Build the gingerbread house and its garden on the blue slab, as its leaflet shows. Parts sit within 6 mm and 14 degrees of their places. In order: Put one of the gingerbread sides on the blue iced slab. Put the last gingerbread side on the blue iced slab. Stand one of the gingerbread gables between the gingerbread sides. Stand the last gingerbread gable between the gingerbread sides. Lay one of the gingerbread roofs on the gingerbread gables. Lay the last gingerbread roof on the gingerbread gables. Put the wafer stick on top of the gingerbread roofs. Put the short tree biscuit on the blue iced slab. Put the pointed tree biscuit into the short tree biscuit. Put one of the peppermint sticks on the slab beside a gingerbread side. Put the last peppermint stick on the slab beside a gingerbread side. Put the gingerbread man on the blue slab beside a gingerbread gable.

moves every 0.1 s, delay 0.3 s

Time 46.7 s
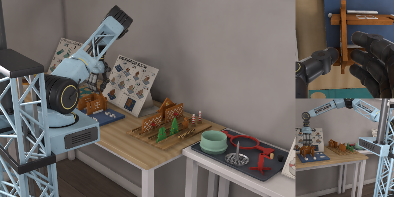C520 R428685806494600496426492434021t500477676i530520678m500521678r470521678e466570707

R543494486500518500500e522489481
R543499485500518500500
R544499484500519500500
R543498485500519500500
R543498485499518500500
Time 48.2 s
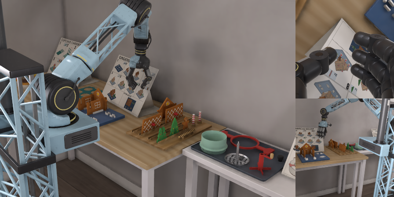C520 R489673785493600502402493520024t500475676i530522678m500522678r470522678e487552680

R543498485499518499500
R542499486500518500500
R540502486500517500500
R535506488500515499500e511506493
R524510491500511499500e509507496
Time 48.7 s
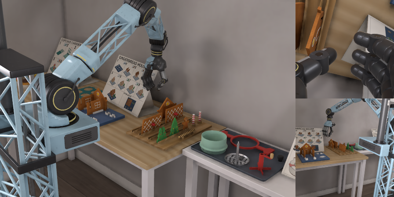C520 R512672777494600503414493551024t500475676i530522678m500522678r470522678e492551674

R514512495500506500500
R506508498
R502503500500501499500
hold
hold
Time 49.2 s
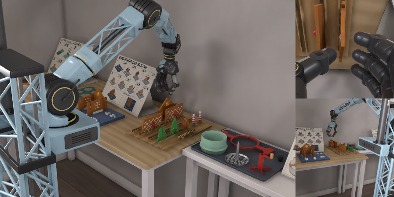C520 R528676772495600505428493570024t500475676i530522678m500522678r470522678e497554671

R499507500
R499514500
R499519500
R499520500
R499522500
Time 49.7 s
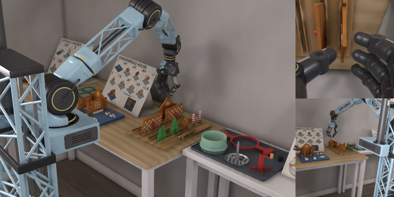C520 R528677772496600505429494570024t500475676i530522678m500522678r470522678e497555671

R499522500
R500519500
R500514499
R500508499
hold
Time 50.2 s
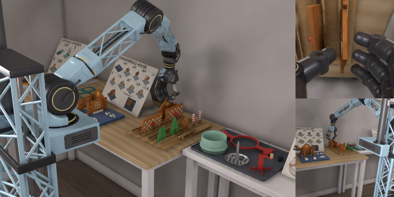C520 R528688772496600504429494570024t500475676i530522678m500522678r470522678e499560674

hold
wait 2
Rt500503500i500496500m500496500r500496500
Rt500505500i500495500m500494500r500495500
Ri500495500r500495500
Rt500505500i500495500m500494500r500495500
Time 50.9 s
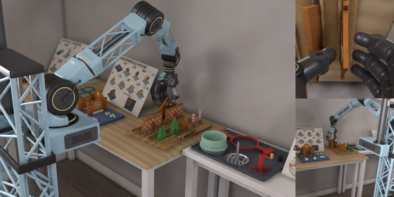C520 R528692772496600505429494570024t500475676i530522678m500522678r470522678e500562675

Rt500505500i500495500m500494500r500495500
Rt500505500i500495500m500494500r500495500
Rt500505500i500494500m500494500r500495500
Rt500505500i500494500m500497500r500495500
Rt500499500i500494500m500499499r500494500
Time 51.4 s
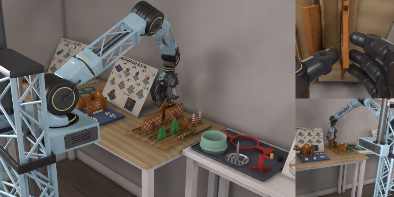C520 R528692772496600505429494570010t500481676i530515678m500514678r470515678e500562675

Rt500505498i500497499m500496498r500497499
Rt500515493i500494496m500491496r500494496
Rt500525488i500490494m500488495r500490494
R500496500t500525487i500488494m500487494r500489494
R500488500t500524488r500488495
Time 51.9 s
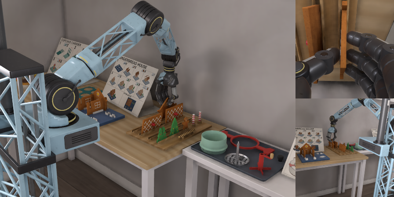C520 R528692772496600505429494570005t500482677i530510679m500511678r470510679e500562675

R501476500
R500465499
R500455500
R499447500
R493446502500498500500
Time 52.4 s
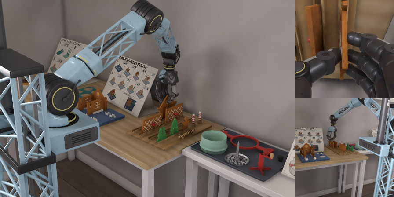C520 R528687772496600505429494570002t500485675i530510678m500510678r470511678e499559674

R483449503500494500500
R469462505500488501500
R457480507500484501500
R450495507499481501500
R447501508499480500500
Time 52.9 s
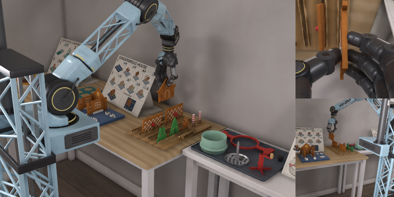C520 R525662773496600505426494567002t500485675i530510678m500510678r470511678e493546668

R447503508500480500500e492497506
R448504507500481501500
R449504508500481501500
R448503509500480501500
R447503508500480501500
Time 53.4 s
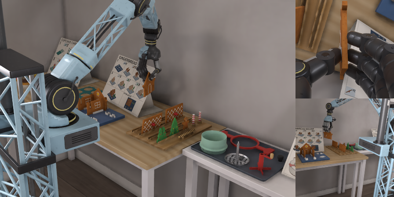C520 R499657776495600503408494539002t500485675i530510678m500510678r470511678e486541669

R448503507500481501500
R448503507500481501500
R447503508500480501500
R448504508500480500500
R448503508500481501500
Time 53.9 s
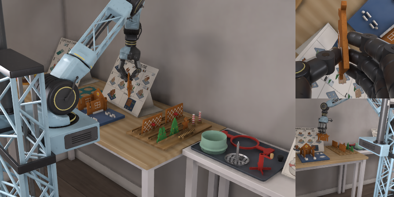C520 R472659780493600501400493504002t500485675i530510678m500510678r470511678e481541675

R448503507500481501500
R448503507500481501500
R448503507500481500500
R448503508500480500500
R449505508500481501500
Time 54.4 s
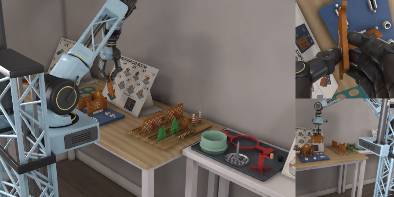C520 R444661784492600498405492469002t500485675i530510678m500510678r470511678e474543683

R453508507500482501500
R462511505501486500500
R475514503501491500500
R489512501e499510508
R497505500500499501500
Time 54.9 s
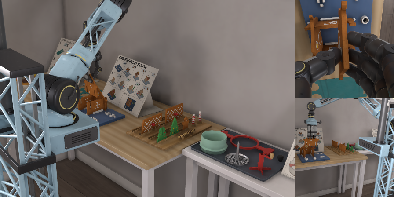C520 R417664788493600495422491438002t500485675i530510678m500510678r470511678e465549694

hold
R500499500
hold
R501502500
R502504499499500502500
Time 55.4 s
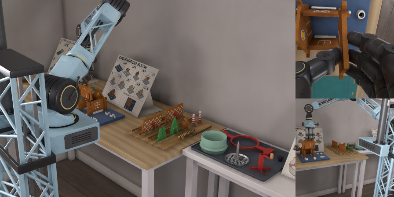C520 R410668789493600495427491432002t500485675i530510678m500510678r470511678e463553698

R502506499498500503500
R502508500498500502500
R500508499
R500508499
R501509500
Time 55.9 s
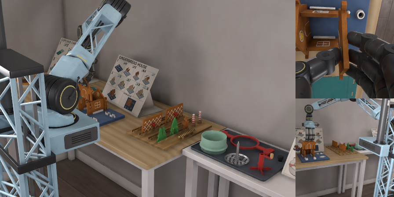C520 R410670789491599493428489432002t500485675i530510678m500510678r470511678e465555698

R500511500
R500515500
R500518499
R500520499
R500520500
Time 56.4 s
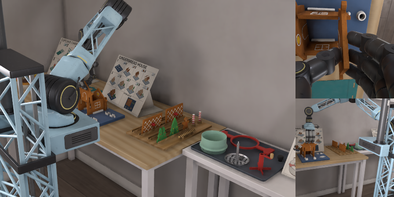C520 R411675789490599492428488432002t500485675i530510678m500510678r470511678e465558700

R500519500
R501518500
R500516499
R500511499
R500506500500500500500
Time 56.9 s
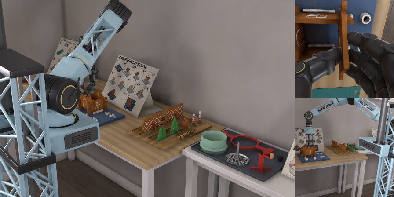C520 R410686789490599492428488432002t500485675i530510678m500510678r470511678e465563703

hold
hold
hold
Rt500512495i500493497m500494498r500493497
Rt500499500i500499500m500499500r500499500
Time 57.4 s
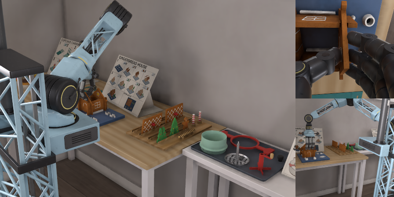C520 R411691789490599492428487432002t500485675i530510678m500510678r470511678e465565705

Ri500501500m500501500r500501500
hold
Rt500500499i500501500m500501500r500501500
Rt500499500i500501500m500501500r500501500
Rt500495500i500505500m500505500r500505500
Rt500490500i500510499m500511499r500510499
Rt500487501i500513500m500513500r500512500
Rt500487500i500513500m500513500r500512500
Rt500491500i500510500m500509500r500510500
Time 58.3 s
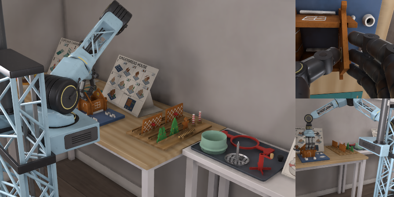C520 R411691789490599492428487432011t500481675i530515678m500515678r470515678e465565705

Rt500496500r500506500
hold
hold
hold
hold
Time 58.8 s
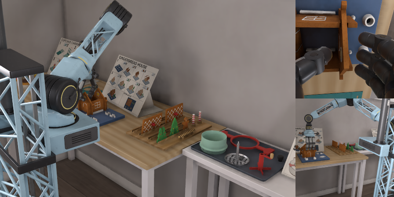C520 R411691789490599492428487432040t500467676i530530678m500530678r470530678e465565705

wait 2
R500496499
R500488499
R503478498500500501500
R509468494501500501500
R521471486503500502500
R535484477506500504500
R545497472507500506500e545485459
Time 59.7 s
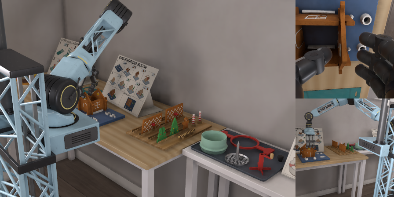C520 R411685788490599492428487432040t500467676i530530678m500530678r470530678e465563703

R548501470507500506500e543485456
R547501469507500506500e538485455
R545501470507500506500
R546501471507500505500
R545502471507500505500
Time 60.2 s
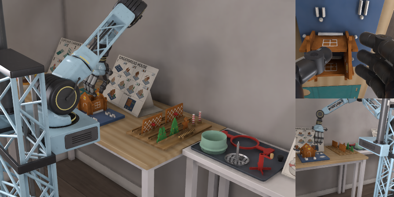C520 R431679776482598504429490431040t500467676i530530678m500530678r470530678e482552685

R544501471507500506500
R545502471507500506500
R545502471507500506500
R543501471507500505500
R544501471507500505500
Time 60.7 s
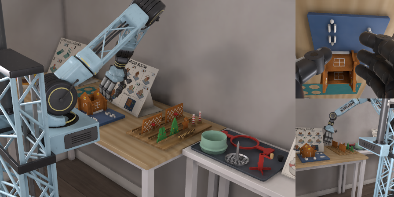C520 R455679761473595517429493430040t500467676i530530678m500530678r470530678e501548660

R545502471507500506500
R546503471508500506500
R547503470508500506500
R548502469508500506500
R547503470508500506500
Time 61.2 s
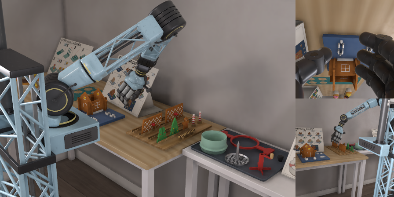C520 R478680746464589530430495429040t500467676i530530678m500530678r470530678e519557631

R544507471507500505500
R536511477506500504500
R523514486
R511513493501500502500
hold
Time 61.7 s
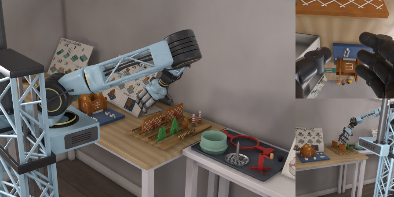C520 R502682731456580541430499428040t500467676i530530678m500530678r470530678e532576599

R501502500500500500500
hold
R499500500
Rt500498501i500504501m500503501r500504501
Rt500485505i500519503m500516504r500525505
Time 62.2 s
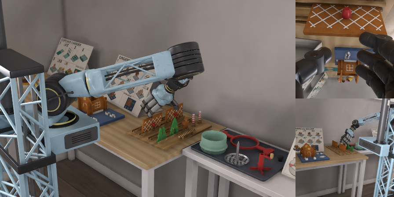C520 R507686728454578543430499428040t500467676i530530678m500530678r470530678e534585592

Rt500463506i500550503m500537505r500554501
Rt500450501i500577486m500545501r500570489
Rt500456496i500570477m500539497r500567475
Ri500537483m500527495
Rt500485495i500516489
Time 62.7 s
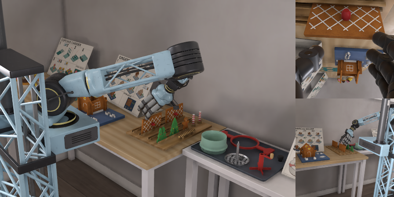C520 R507686728454578543430499428087t500445682i530565683m500556683r470568683e534585592

Rt500491497i500509493r500508494
Rt500496498m500502499r500504497
R500501501
R499508502
R497515502499501499500
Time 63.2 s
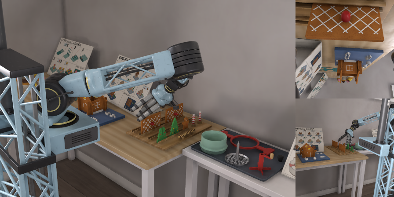C520 R507686728454578543430499428152t500407676i530622659m500590679r470624657e534585592

R497521502
R498524502
R499526501500500499500
R500525500
R499521500
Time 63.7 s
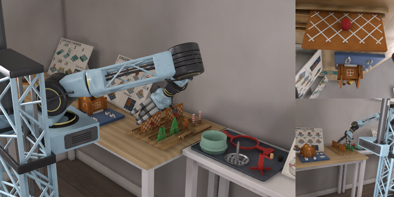C520 R506693729455579543430499429152t500408676i530624657m500591678r470623658e535586595

R500516499
R501509499
hold
R500500500
hold
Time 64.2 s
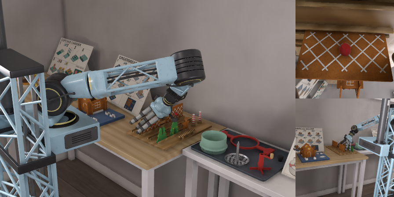C520 R506704729456579543430499429152t500408676i530624657m500591678r470623658e537593597

Rt500503500m500498500
Rt500506500m500495500
Rm500495500
Rt500505500m500496500
Rt500504500m500496500
Rt500504500m500496500
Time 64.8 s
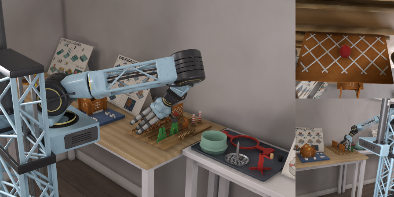C520 R506704729456579543430500429152t500411676i530624657m500588678r470623658e537593598

Rm500496500
Rt500503500m500496500
Rt500503500m500496500
Rt500501500m500501500
Rt500504502i500499501m500491502r500499500
Rt500510503i500495504m500481503r500496503
R500498500t500515503i500492507m500474503r500493506
R500492500t500515503i500493506m500476503r500493505
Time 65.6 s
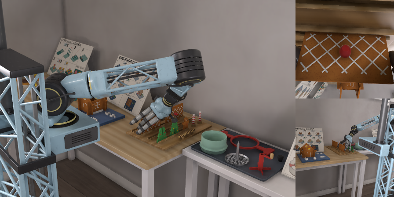C520 R506704729456579543430500429138t500418676i530625657m500580678r470623658e537593598

R498485502499500500500t500517503i500492506m500475503r500495504
R490481508497500498500i500491506r500495503
R479481516495500495500i500493505r500494504
R467485526492500493500i500492505e488464546
R460489531491500491500i500492505m500474503r500494504e488474554
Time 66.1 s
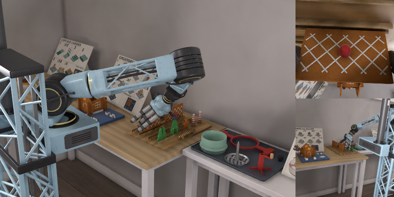C520 R505700729456580542430499429134t500420677i530614666m500577679r470612667e536591598

R459492532490500491500e485475557
R461492530491501491500i500495503r500497501e476467562
R463493529491501491500e470464563
R464493528491500491500
R465493527491500492500t500515503r500496502
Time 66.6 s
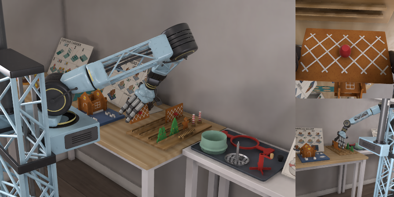C520 R487694743468590530429498429134t500420677i530603673m500577679r470604673e530575621

R464493528492500492500i500499500r500494503
R464493528492500491500
R463493528492500491500
R463493529491500491500i500497501r500497501
R463493528491500491500
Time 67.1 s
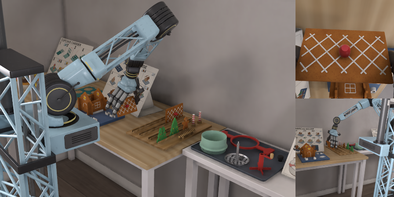C520 R468691758482597515429498430134t500420677i530600674m500577679r470599675e513560653

R463493529491501492500i500496501e461504547
R463493529492501492500e460508546
R462494529491500491500e457510546
R461494530491500490500e453513547
R460494530491500491500
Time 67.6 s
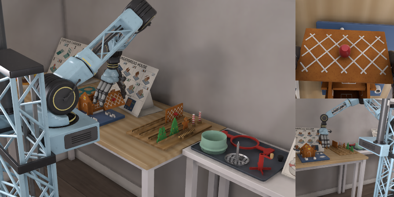C520 R449688772497600499428497431134t500420677i530595676m500577679r470595676e492557680

R461494530491500491500
R467495525493500492500
R475497518495500494500
R488498509497500496500
R496499504
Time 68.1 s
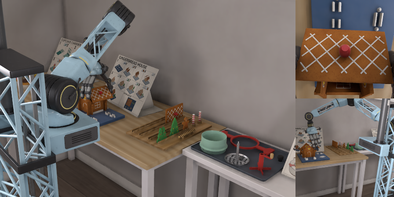C520 R429684788512598482427497432134t500420677i530595676m500577679r470595676e468565703

hold
hold
hold
hold
R500501499502500501500
R500502499504500502500
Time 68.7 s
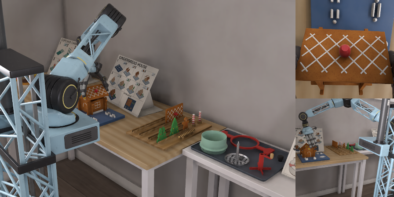C520 R424684791517596478427497432134t500420677i530595676m500577679r470595676e458570711

R501503499504500502500
R501504500504500502500
R500504500504500503500
R501504499504500502500
R501505499503500501500
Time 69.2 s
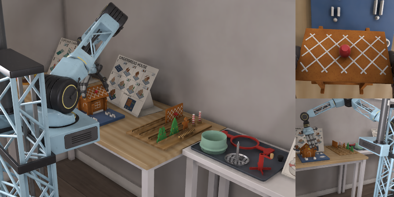C520 R424685791515597483427499432134t500420677i530595676m500577679r470595676e460568709

R499507500
R500507500500500501500
R501506500
R501504500
hold
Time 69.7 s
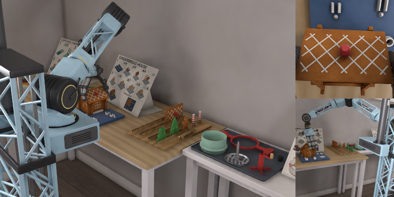C520 R424689791513598488427501432134t500420677i530595676m500577679r470595676e463567707

hold
hold
Rt500514502i500500501m500477503
Rt500506501m500490502
Rt500500501i500499500m500500501
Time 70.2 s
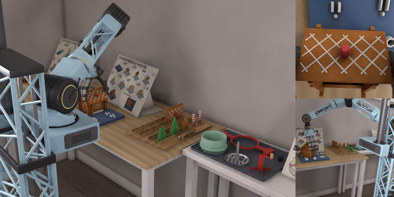C520 R425690792512598488427500432134t500420677i530595676m500577679r470595676e463569708

Rt500500501i500499500m500501500
Rt500500501i500500499
Rt500499500m500500501
Rt500498500i500503499m500502500r500502499
Rt500493500i500508497m500507500r500507497
Rt500492500i500518491m500510500r500516491
Rt500493499i500519488r500517490
Ri500516489r500516489
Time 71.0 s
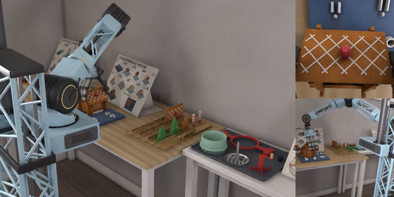C520 R425690791512598487427500432140t500417677i530595675m500580679r470595676e463569708

Ri500512490m500501500r500513490
Rt500499500i500509493r500510492
Rt500499500
Rr500504498
Ri500501499r500503498
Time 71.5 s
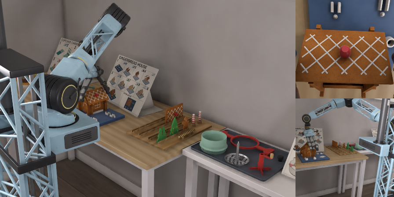C520 R425690791512598487427500432152t500408676i530619662m500591679r470617663e463569708

hold
R500494500
R500487500e502495496
R501475499e503489492
R503465498e503482488
R516463495502500502500e513477480
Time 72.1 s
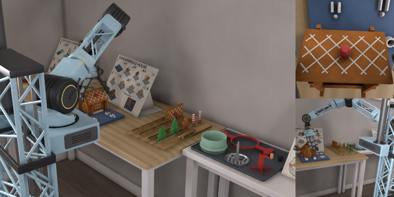C520 R425689792512598487427500432152t500407676i530625657m500591679r470625657e463568708

R533470491504500504500e528477470
R548480487506500506500e540481464
R553487486507500507500
R553491485507499508500
R553491485506499508500
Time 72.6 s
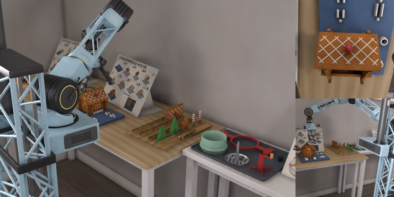C520 R431674790510599491427501432152t500407676i530625657m500591679r470625657e469559699

R554492485506500507500
R553492485507500507500
R553492485507500507500e540505457
R554492485507500508500e539510458
R554493486507499508500e536512459
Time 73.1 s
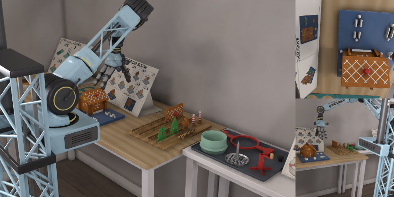C520 R459668783497600503428500431152t500407676i530625657m500591679r470625657e491553678

R553493486507499507500e534513460
R553492485507500507500e532516460
R554492485507500507500e531520461
R554493485507500507500
R553493486507500507500
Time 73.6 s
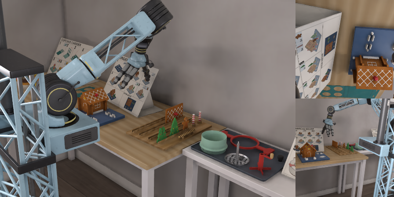C520 R487664775484597516429500430152t500407676i530625657m500591679r470625657e510557656

R553493486507499507500
R553493486507499508500
R551499486506500507500
R547507487506500506500
R536520491505500505500
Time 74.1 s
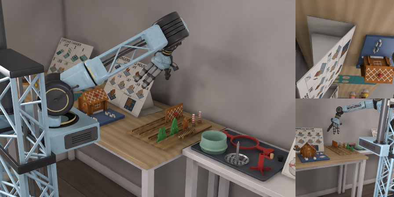C520 R515660768472592528429500429152t500407676i530625657m500591679r470625657e524569636

R523531494503500503500
R511537497
R503538500501500500500
R500538500e506523501
R500538500500501500500e505522501
